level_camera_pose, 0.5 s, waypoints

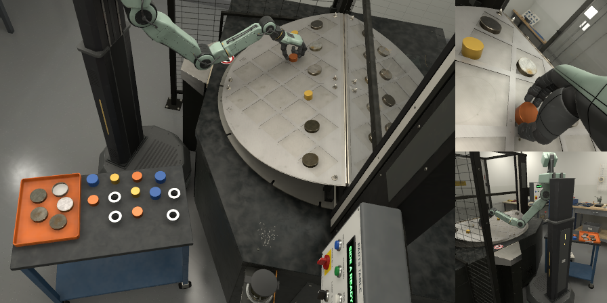R 466 1327 1583, 26 97 -4, 95 -24 18, 43, tips 19 24 149, 32 85 150, 9 86 150, -13 52 68. Base. Camera 2292, 8 81 58, 100 -9 0
R617832646526597496595476518043t500500500i500500500m500500500r500500500 B500500500

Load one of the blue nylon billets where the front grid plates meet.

R601820634524597495597477509071t501487500i499515500m499516500r500497510
